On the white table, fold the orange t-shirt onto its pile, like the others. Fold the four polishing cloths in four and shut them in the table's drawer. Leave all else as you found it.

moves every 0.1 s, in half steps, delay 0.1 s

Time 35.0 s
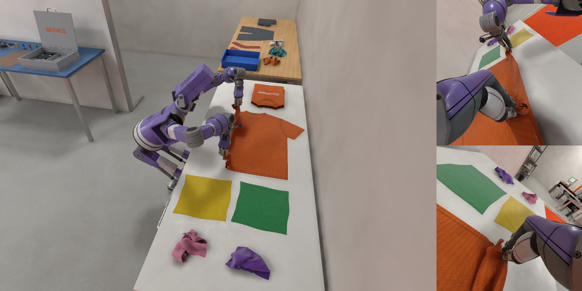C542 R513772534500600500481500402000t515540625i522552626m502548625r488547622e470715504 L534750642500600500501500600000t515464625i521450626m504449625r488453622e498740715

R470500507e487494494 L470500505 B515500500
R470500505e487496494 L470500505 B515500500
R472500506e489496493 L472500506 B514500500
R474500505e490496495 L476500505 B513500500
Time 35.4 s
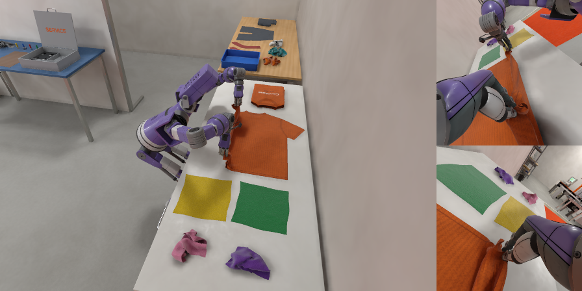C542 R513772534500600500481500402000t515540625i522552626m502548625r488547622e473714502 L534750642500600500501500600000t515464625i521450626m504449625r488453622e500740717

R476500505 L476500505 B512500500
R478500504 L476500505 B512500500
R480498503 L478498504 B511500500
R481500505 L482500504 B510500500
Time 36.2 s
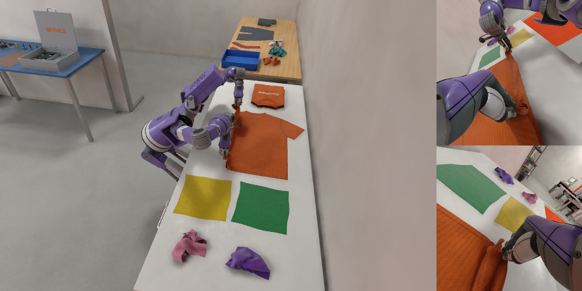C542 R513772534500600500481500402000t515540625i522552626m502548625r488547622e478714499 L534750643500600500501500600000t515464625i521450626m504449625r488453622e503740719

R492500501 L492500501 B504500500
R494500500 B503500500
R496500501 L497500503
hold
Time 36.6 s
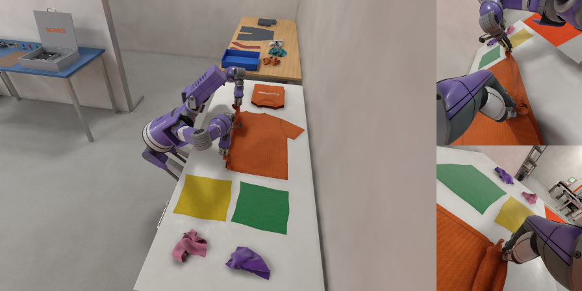C542 R513772534499600500481500402000t515540625i522552626m502548625r488547622e479714498 L534750643500600500501500600000t515464625i521450626m504449625r488453622e504740719

L499498498
hold
hold
L500500500
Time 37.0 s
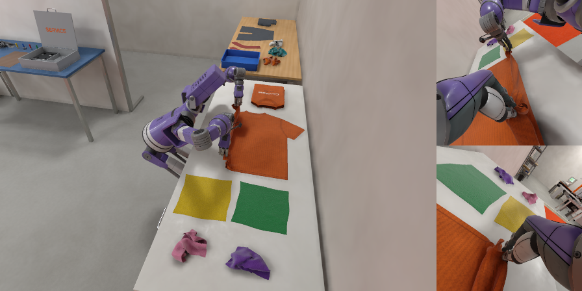C542 R513772534499600500481500402000t515540625i522552626m502548625r488547622e479714498 L534750642500600500501500600000t515464625i521450626m504449625r488453622e504740719

hold
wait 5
R504500499501500502500 L508500499501500502500
R508500497502500506500e502494506 L516500498501500504500
R516502496502500510500e505488509 L526502495501500508500
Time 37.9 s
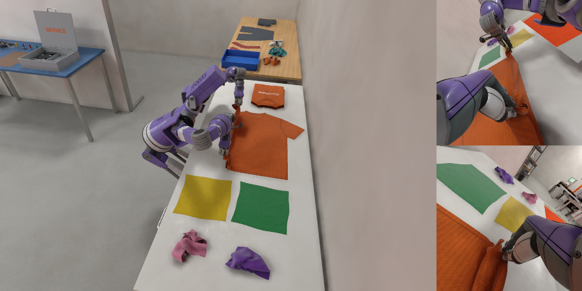C542 R513773534497600501481500402000t515540625i522552626m502548625r488547622e479713498 L535750642498600500501500600000t515464625i521450626m504449625r488453622e506740718

R519500495502500512500 L534504494502500510500
R521502494504500516500 L542508493502500512500
R523504492504500518500e517498513 L547510494503500514500
R525504493502500518500e519492517 L549510493503500514500
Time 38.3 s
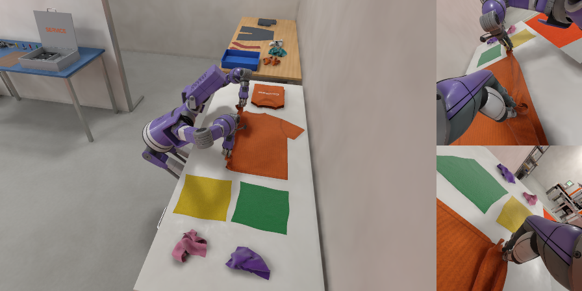C542 R517773532486599503481500402000t515540625i522552626m502549625r488547622e482713500 L543752641489599502501498600000t515464625i521450626m504449625r488453622e512741713

R525504493502500516500e520492518 L547512494503500514500
R523506494504500518500e520496518 L547516494503500514500
R523506494504498518500e520496518 L546516492503500514500
R523506492502498518500e522496520 L545518494503502514500
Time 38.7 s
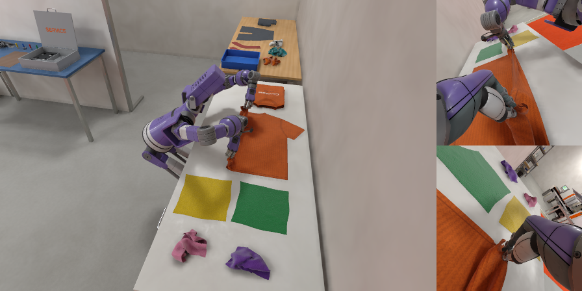C542 R522774531473596505481500402000t515540625i522552626m502549625r488547622e487711505 L553755639478598504502497600000t515464625i521450626m504449625r488453622e520741706

R521508492502500516500e522498520 L543520495502502512500
R519512493504500518500e523498521 L544528492502502512500
R519514493504500518500e525502523 L544534492502502512500
R519514493502500516500e525504521 L542536493502502512500
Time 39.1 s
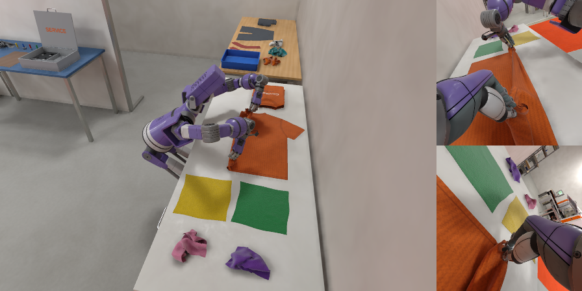C542 R526776530460591508481500402000t515541625i522552626m502549625r488547622e492711509 L562760638469595505504496600000t515464625i521450626m504449625r488453622e526743698

R517516494502500516500e525506521 L541540496502502512500
R517516494504500518500e526506525 L539542496502502512500
R517516494504500518500e527506526 L537544495502502510500
R515518494502500516500e524506525 L532546495501504508500
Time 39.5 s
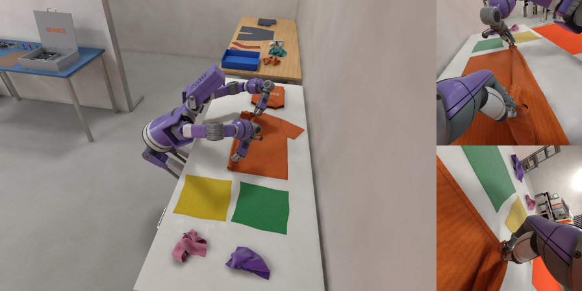C542 R529779528449585510481500402000t515541625i522552626m502549625r488547622e497713514 L570769637460591507506495600000t515464625i521450626m504449625r488453622e532745689

R511518496502500516500e525512523 L530544495501504508500
R509518497503500514500e525514521 L525542497501504508500
R509516495502500512500e520510520 L520538497
R507512495502500510500e515506518 L515530499501502504500
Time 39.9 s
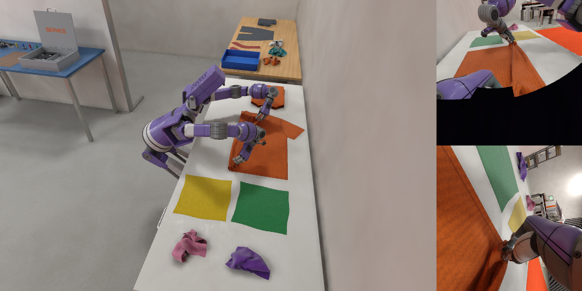C542 R531783527440579512481500402000t515541625i522553626m502549625r488547622e502715519 L575778636455589508509495599000t515464625i521450626m504449625r488453622e535748681

R504508499503498508500e511504513 L511520500
R502504499 L506510500
R500502500500500500500 L502504499500500500500
R500500500 Lt505461480
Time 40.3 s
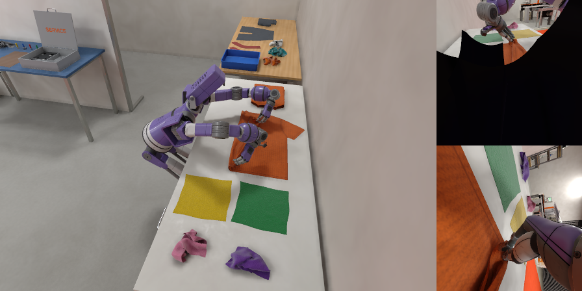C542 R532784527437577512482500402000t515541625i522553626m502549625r488547622e504715520 L577781636454588509509495599000t515464625i521450626m504449625r488453622e536748678

hold
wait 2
L496500501
R497502499 L494502502501500502500
R494504500499500503500 L488506502500500504500
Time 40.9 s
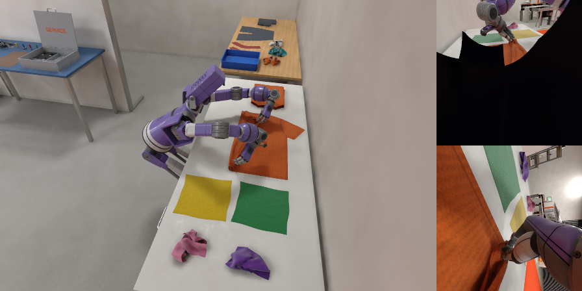C542 R532784527437577512481500402000t515541625i522553626m502549625r488547622e503715520 L576781636454588509509495599000t515464625i521450626m504449625r488453622e536749679

R493506498 L484508504500500506500
R493506498501500502500 L481508505500500506500
R493506498501500502500 L481508505502500506500
R491506499501500504500 L482510502502500506500
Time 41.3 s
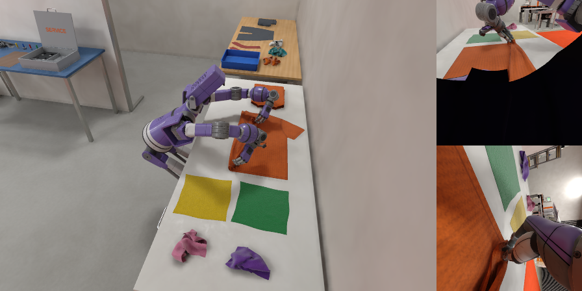C542 R530785527436576512481500402000t515541625i522553626m502549625r488547622e503716520 L572782637450586509510495599000t515464625i521450626m504449625r488453622e534751682

R491506499 L482510504500500506500
R493506498 L482510502500502506500
R493506498499500503500 L482508504500500506500
L486506503502500506500
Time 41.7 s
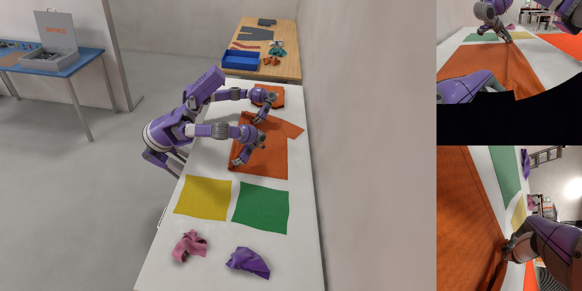C542 R528786527435575512481500402000t515541625i522553626m502549625r488547622e503716519 L568784638447584510511495599000t515464625i521450626m504449625r488453622e533753685

R496502500 L491504503
L496502500
hold
hold
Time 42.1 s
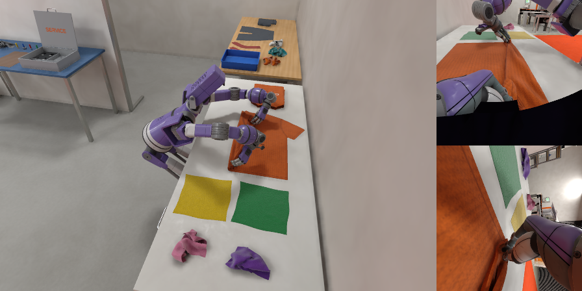C542 R528786527434574512481499402000t515541625i522553626m502549625r488547622e503717519 L567785638445583511510494599000t515464625i521450626m504449625r488453622e533754686

hold
hold
R504500499 L503500501
R508500497 L506500500497502499500
R513500495501500497500 L514500497497502497500
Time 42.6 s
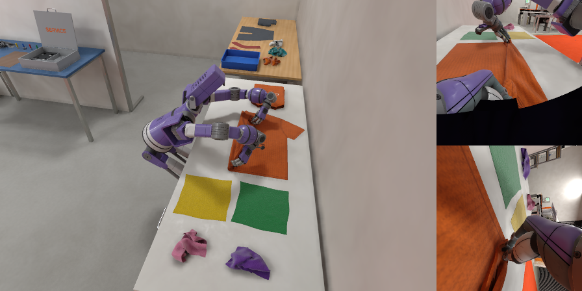C542 R528786527434574512481499402000t515541625i522553626m502549625r488547622e503717519 L567785638445583510511495599000t515464625i521450626m504449625r488453622e533754685

R519500495500502496500 L519498495498502494500
R521500494499502496500 L522498496498504494500
R521500494499500496500 L522498496496504495500
R523500494500500496500 L522498496498504494500
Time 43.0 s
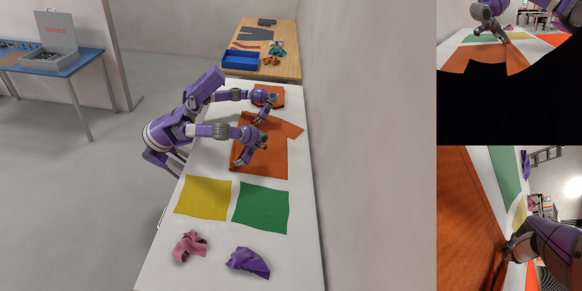C542 R533786525436576512481500402000t515541625i522553626m502549625r488547622e505718520 L572785637449585509513497599000t515464625i521450626m504449625r488453622e535752680

R521500494500500496500 L522498496498504494500
R521500494499500496500 L522498496498504494500
R521500494499500496500 L522498496498502494500
R518500496499500496500 L516498496498502494500
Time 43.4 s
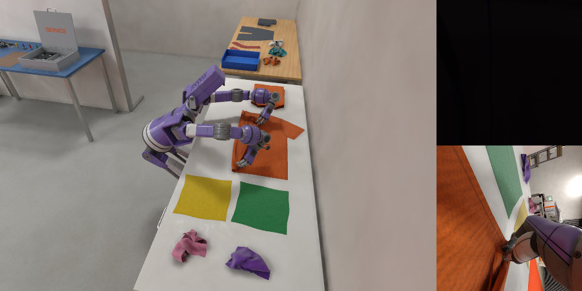C542 R538786524438578512480500402000t515541625i522553626m502549625r488547622e506719522 L577784636452587509515498599000t515464625i521450626m504449625r488453622e537750674

R509498497 L510500498
R504498499
R502500499 L502500499
hold
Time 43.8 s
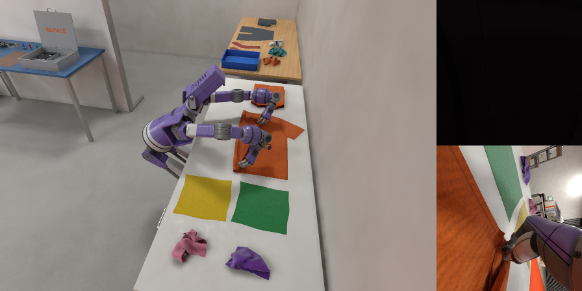C542 R539786524439578512481500402000t515541625i522553626m502549625r488547622e507720522 L578784636454588509516498599000t515464625i521450626m504449625r488453622e538750672

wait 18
Rt504537481i496477489m503492495r500502500 Lt505463482i498521490m501509495r500499500
Rt502520491i498490495m502501498r499508500 Lt502479491i499507496m500499498r499492500
Rt500494498i499509499m501515500r499518501 Lt501502498i500488500m499485500r500484501
Rt499481499i499518499m501518500r500521501 Lt500514499i500480500m499480500r499475501
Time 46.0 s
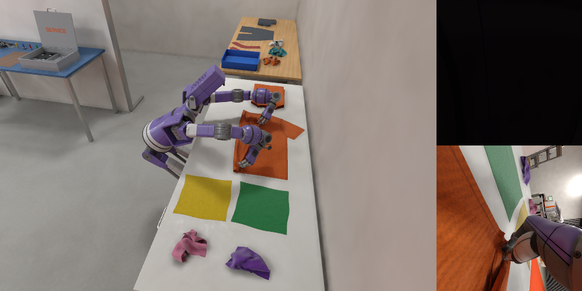C542 R539786524439578512481500402000t516542625i522554627m503551625r487551622e507720523 L578784636454588509516498599001t515463625i521448626m505447625r487449622e538750672

Rt500477500i498519499m501516500r501514500 Lt500518500i500481500m500482500r501482500
Rm501513500r501508499 Li500485500m500490500
Rt500494500i500505500m500506500r500505499 Lt500506500i500495499m500497500
Ri500499500 Lt500501500r500499499
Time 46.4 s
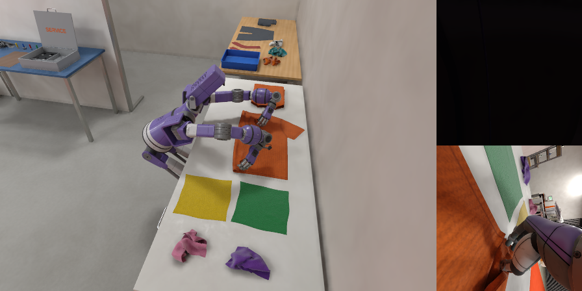C542 R539786524439579512481500402037t515520624i520573625m504571625r488569622e507720523 L578784636454588509516498599036t515479624i521428626m504427625r488428622e538750672

Li500501500m500501500
Rt500501500i500499500r500501500
Li500499500r500501500
Lt500495500i500501500m500501500r500505500
Lt501491499i500504500m500502500
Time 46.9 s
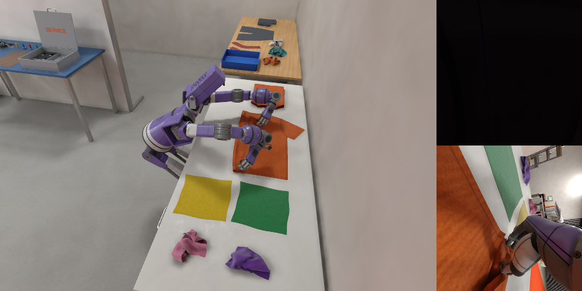C542 R539786524439578512481500402036t515521624i521572625m504572625r487572622e507720523 L578784636454588509516498599036t515479624i521428625m504428625r488428621e538750672

Lt500500501i500501500m500500501r500499500
Lt500503500m500499500
Li500498500m500499500
hold
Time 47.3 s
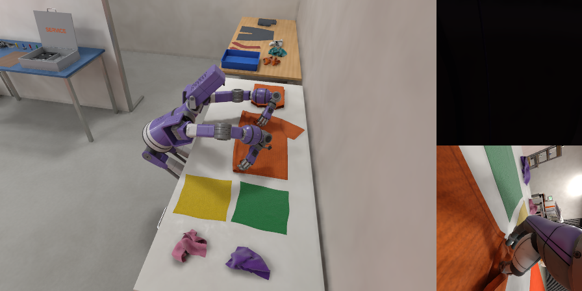C542 R539786524439578512481500402036t515522624i521572625m504572625r487572622e507720523 L578784636454588509516498599033t515477624i521429625m504428626r488428622e538750672

Lt500501500
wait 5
R504496499500498496500 L503496501499498498500
R508492497502496493500 L506492500500496496500
R511486496503494490500 L511486500502492493500
